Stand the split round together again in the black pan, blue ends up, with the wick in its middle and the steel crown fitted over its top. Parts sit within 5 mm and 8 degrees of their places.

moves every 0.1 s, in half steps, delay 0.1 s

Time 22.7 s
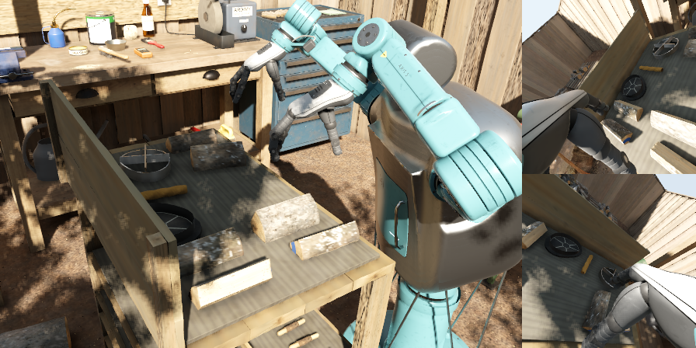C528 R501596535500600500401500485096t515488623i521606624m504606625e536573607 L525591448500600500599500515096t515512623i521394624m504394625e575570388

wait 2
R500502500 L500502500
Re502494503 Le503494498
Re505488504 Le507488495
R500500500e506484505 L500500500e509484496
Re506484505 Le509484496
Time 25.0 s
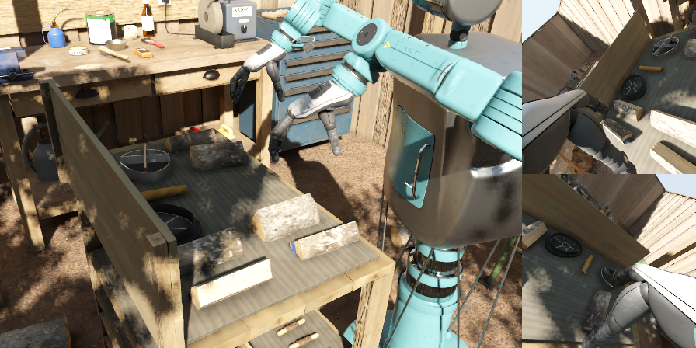C528 R501597535500600500401500485096t515488623i521606624m504606625e542553611 L525591448500600500599500515096t515512623i521394624m504394625e583549386

R500498500
hold
hold
B500500501
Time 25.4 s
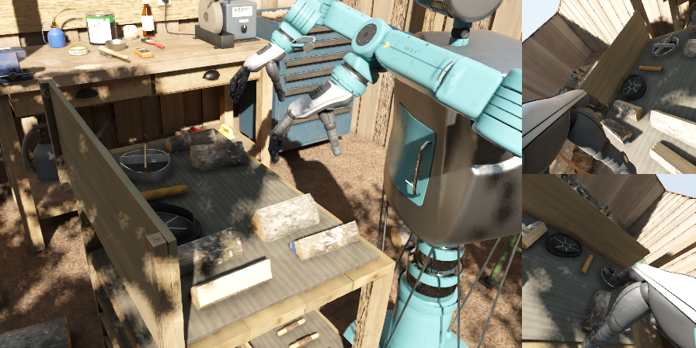C528 R501597535500600500401500485096t515488623i521606624m504606625e543552611 L524591448500600500599500515096t515512623i521394624m504394625e583549386

B500497507
B501492518
B502487530
B503483541
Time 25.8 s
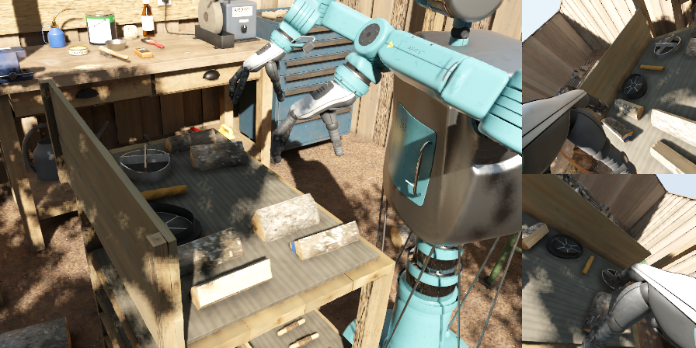C528 R500597533500600500402500481096t515488623i521606624m504606625e537552609 L526591446500600500598500519096t515512623i521394624m504394625e588549387

B504479551
B505475560
B506472567
B506470572
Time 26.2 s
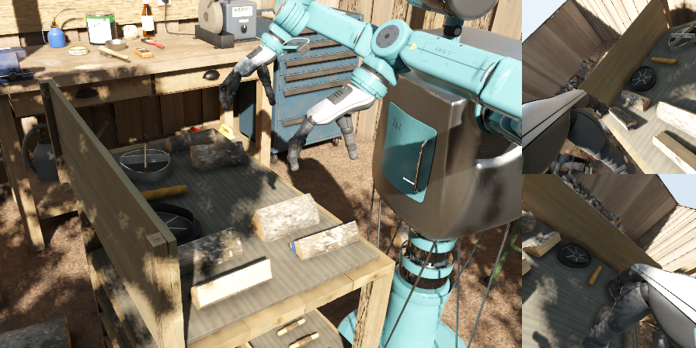C528 R495596523500600500405500468096t515488623i521606624m504606625e523552604 L533591440500600500595500532096t515512623i521394624m504394625e601549390

B506469575
B507468577
B507468577
B506469574
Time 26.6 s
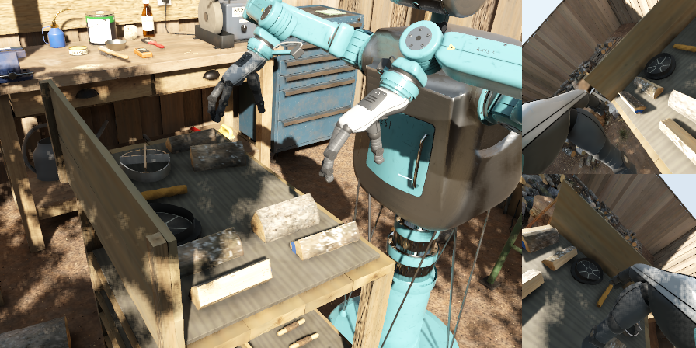C528 R490596506500600500415500448096t515488623i521606624m504606625e499552591 L546591434500600500585500552096t515512623i521394624m504394625e624549400

B506471569
B505474564
B505477556
B504481547
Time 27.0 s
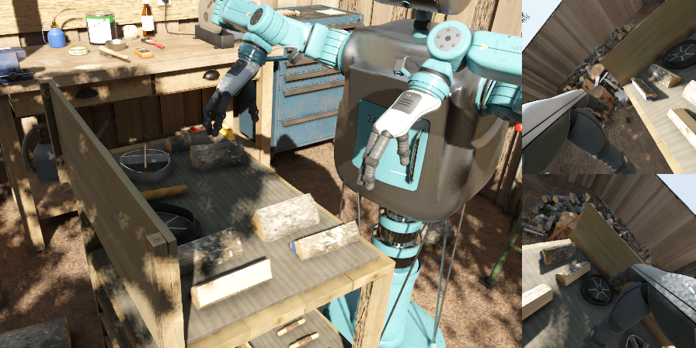C528 R489597489500600500428500431096t515488623i521606624m504606625e479552574 L559591431500600500572500569096t515512623i521394624m504394625e642549414

B503485536
B501490525
B500494514
hold
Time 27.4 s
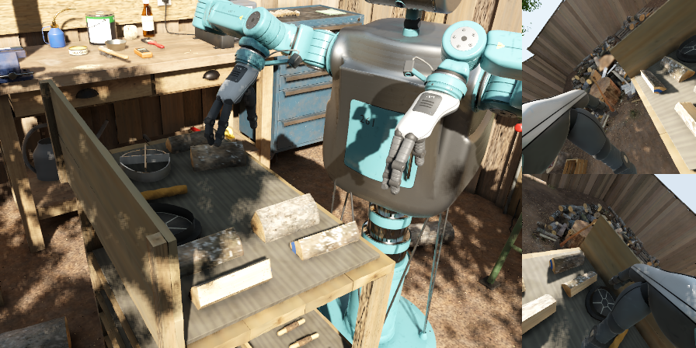C528 R490597479500600500437500423096t515488623i521606624m504606625e470552563 L566591430500600500563500577096t515512623i521394624m504394625e651549423

hold
hold
hold
hold
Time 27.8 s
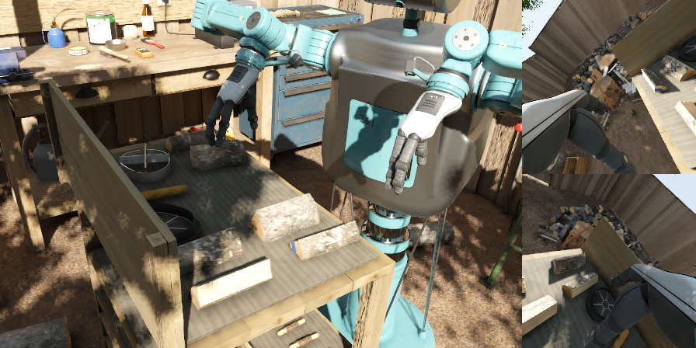C528 R490597479500600500437500422096t515488623i521606624m504606625e470552563 L567591430500600500563500578096t515512623i521394624m504394625e651549423

R488520501500506500500t500502501i500498501m500497500
R478540500500510500500t500508501i500492501m500492500
R472552502500512500500t500511501i500489501m500488500
R471554503500514500500t500507500m500489500
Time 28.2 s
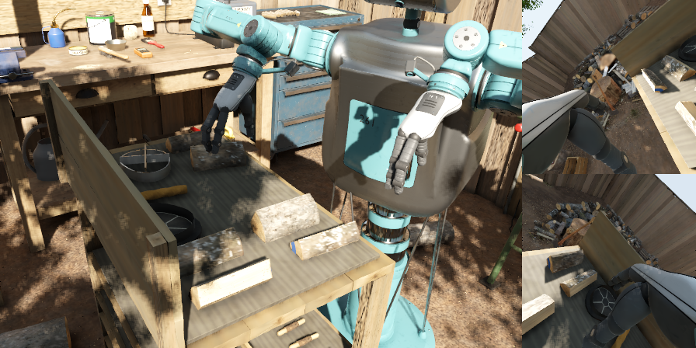C528 R488602479500600500434500425092t515493624i521600626m504601625e469554563 L567591430500600500563500578096t515512623i521394624m504394625e651549423

R471554503500516500500t500505500i500496500m500495500
R471556501500516500500t500504500i500498500
R470554499500514500500t500514501i500491501m500496500
R471556501500514500500t500503500i500499500m500499500e496522498
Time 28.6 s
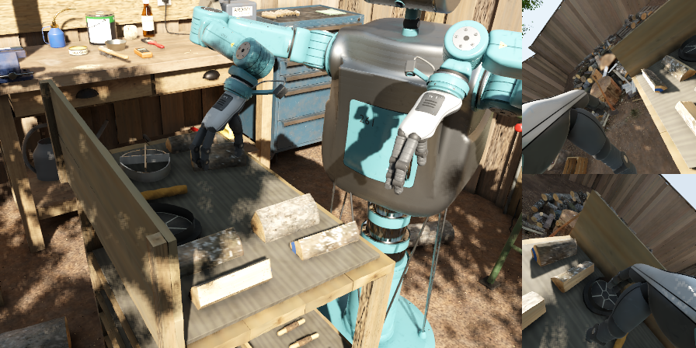C528 R481613479500600500426500433077t515501624i521593626m504593625e468559563 L567591430500600500563500578096t515512623i521394624m504394625e651549424

R470554502498514501500t500499500i500500499m500499500e498520497
R470554502498514501500i500503499e498520497
R470554502500514500500
R471554501500514500500
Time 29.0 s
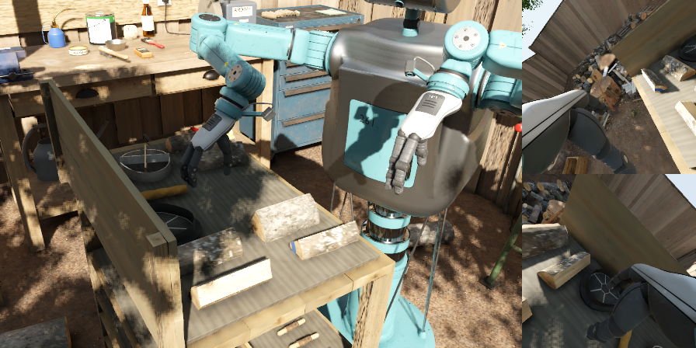C528 R475624480500600500420500441074t515503625i521592625m504592625e467564562 L567591430500600500563500578096t515512623i521394624m504394625e651549423

R474552501
R477546502500504500500
R485528503
R494510502
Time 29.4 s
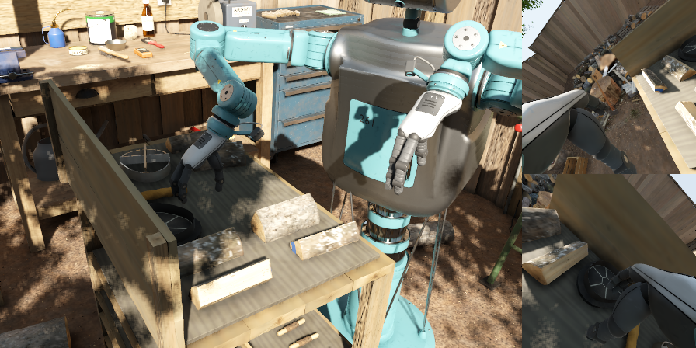C528 R470635480500600500416500445074t515502625i521592625m504592625e467569561 L567591430500600500563500578096t515512623i521394624m504394625e651548424

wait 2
R500500500
R500502500
R500508500
R500516500
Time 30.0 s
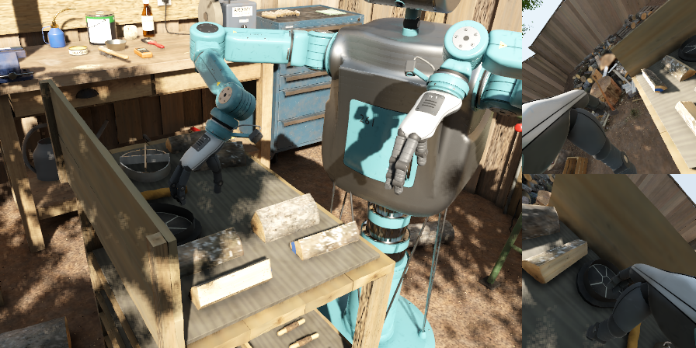C528 R469635480500600500416500445074t515502625i521592625m504592625e467570562 L567591430500600500563500578096t515512623i521394624m504394625e651548424

R500524500500500503500
R500530500
R502530499500500500500
R502528499e499506496
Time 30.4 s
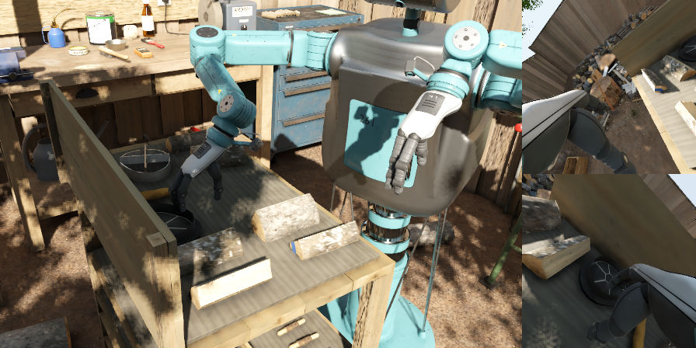C528 R469640480499600500416499445074t515502625i521592625m504592625e467572561 L567591430500600500563500578096t515512623i521394624m504394625e651548424

R501522502
R503516505
R511510509
R519504513
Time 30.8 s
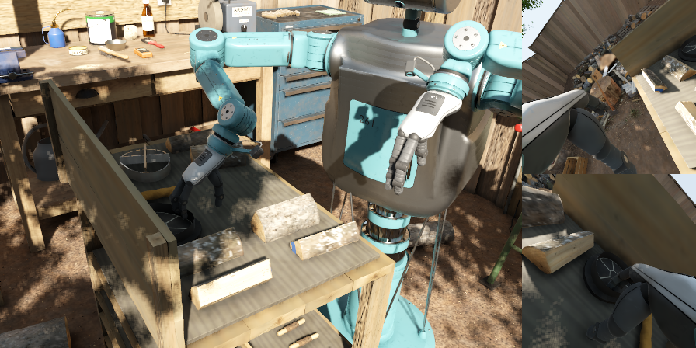C528 R470644480499600500416499445075t515502625i521592625m504594625e467574560 L567591430500600500563500578096t515512623i521394624m504394625e651549423

R527502518m500496500
R532504521m500492500
R536502524i500496501m499488501
R536502524i500492502m499483501
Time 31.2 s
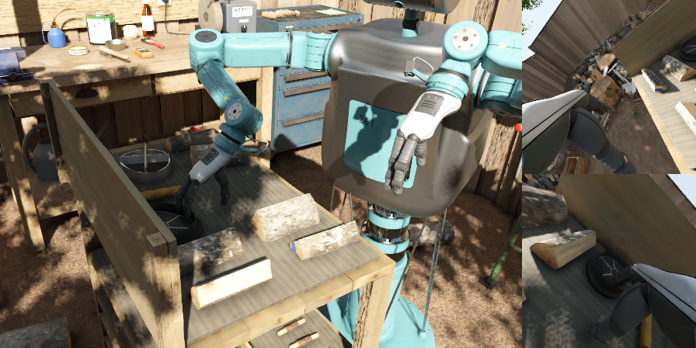C528 R474645483499600499416498445085t515502625i521599624m505605624e467574561 L566591429500600500563500578096t515512623i521394624m504394625e651549423

R532502521i499488502m499478501
R527502518i499485502m499474500
R519496513i499483502m499471499
R513488508i500481502m499469499
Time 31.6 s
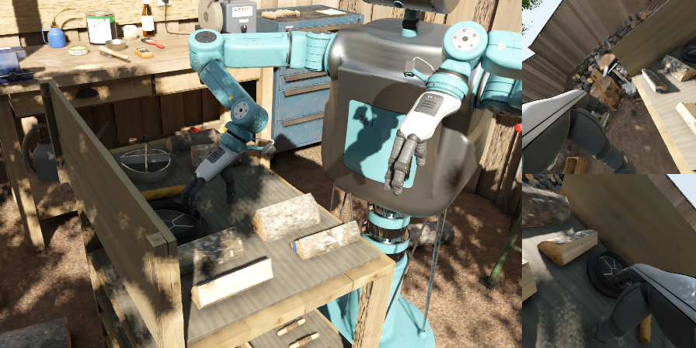C528 R476645485499600499416498445085t515502625i521600624m505605624e466575562 L566591429500600500563500578096t515512623i521394624m504394625e651549423

R512464506i500482502m499469498e499478506
R511444505m499473497e501468504
R507458507i500493500
Ri500506500m500505501
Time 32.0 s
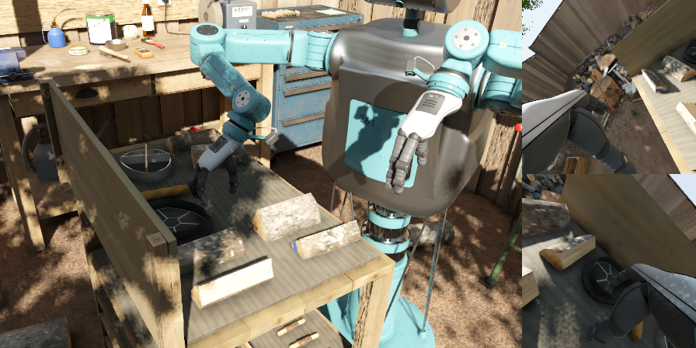C528 R478637485500600500417499445061t515502624i521582626m504575623e467571563 L567591430500600500563500578096t515512623i521394624m504394625e651549424

Ri500510499m501517503
Rm501517502
Rm500510501
Ri500502500m500504500
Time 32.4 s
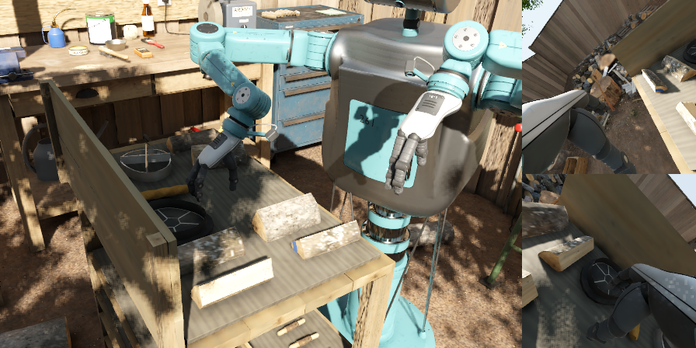C528 R478636486500600500416500445072t515502625i521590625m504589625e467570563 L567591430500600500563500578096t515512623i521394624m504394625e651549424

R499494498500498500500
R498472490501488502500
R496444481502476503500
R496426473503466505500
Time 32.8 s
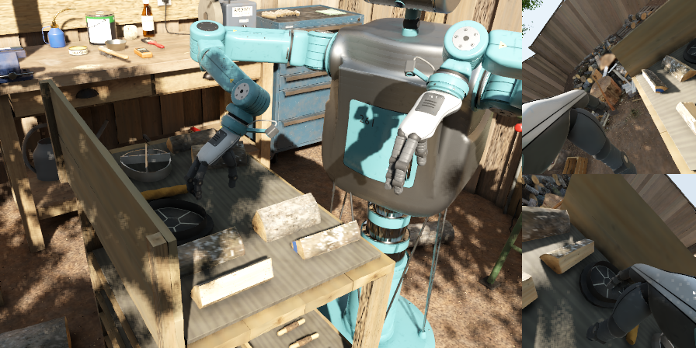C528 R477631484498600501421499438075t515502624i521592625m504591625e467568564 L567591430500600500563500578096t515512623i521394624m504394625e651549424

R495418472503462505500
R492414471503460505500e506458508
R494414470503460505500
R494416467503460508500
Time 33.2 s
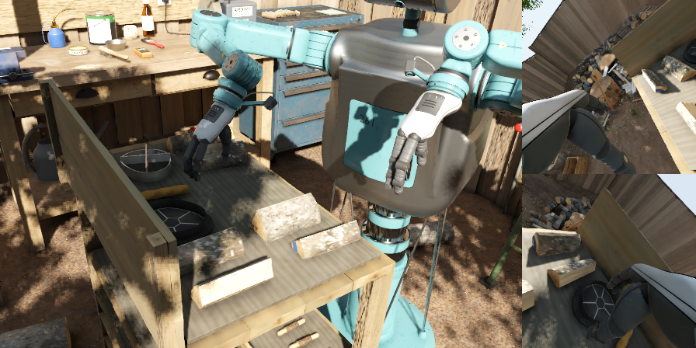C528 R476615478495600502439499421075t515502624i521592625m504592625e467562565 L567591430500600500563500578096t515512623i521394624m504394625e651549424

R494422463503460508500
R490428451502460506500
R488438440502460506500
R485454430502460506500
